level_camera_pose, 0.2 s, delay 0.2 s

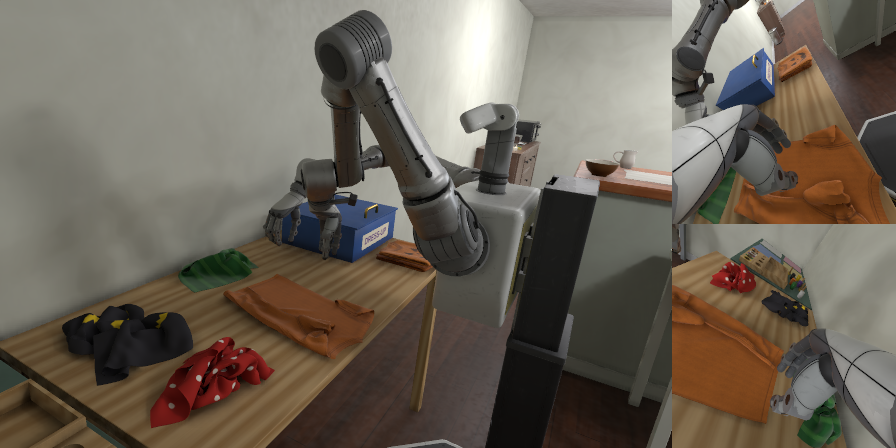R -127 488 1329, 0 100 0, -74 0 -67, 36, tips 14 25 134, 25 77 136, 6 77 135, -11 78 131. L 12 431 1100, -2 100 -10, -23 -10 -97, 37, tips 14 -24 134, 25 -78 135, 6 -78 136, -12 -79 131. Base. Camera 1426, 2 31 95, 100 -7 0
R468622582500600500426500433036t500500500i500500500m500500500r500500500 L503608525498600490477490403037t500500500i500500500m500500500r500500500 B500500500

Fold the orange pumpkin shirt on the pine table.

R468626582500600500427500431037i500501500 L514617533499600495460495408038r500499500
